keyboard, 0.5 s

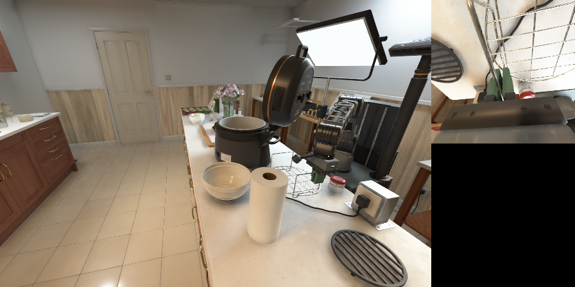R 396 414 593, 0 100 -1, -22 1 97, 4. Base. Camera 545, 0 40 92, 100 1 0

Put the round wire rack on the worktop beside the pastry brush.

> d73 r60 w27 x4
